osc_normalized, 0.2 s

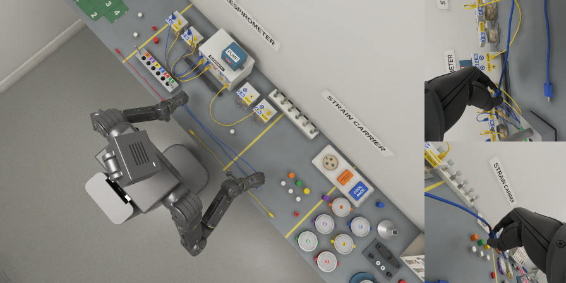R 390 -365 186, 35 -38 -85, 88 -17 44, 3, tips 12 29 105, 13 52 106, 6 37 56, -8 35 50, -18 35 45. L 399 248 114, 43 57 -70, -82 57 -4, 2, tips 13 -30 103, 13 -52 105, 6 -38 53, -8 -36 47, -18 -35 43. Base. Camera 219 -192 1428, 9 10 -99, 73 -68 0

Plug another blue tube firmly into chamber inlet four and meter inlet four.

[0.076, 0.025, 0.117, 0.119, -0.021, 0.036, 1.00, 0.000, 0.000, 0.000, 0.000, 0.000, 0.000, 0.000, 0.000, 0.000, 0.000, 0.000, 0.000, 0.000, 0.000, 0.000, 0.051, -0.014, 0.123, -0.001, 0.030, -0.057, 1.00, 0.000, 0.000, 0.000, 0.000, 0.000, 0.000, 0.000, 0.000, 0.000, 0.000, 0.000, 0.000, 0.000, 0.000, 0.000, 0.000, 0.000, 0.000]
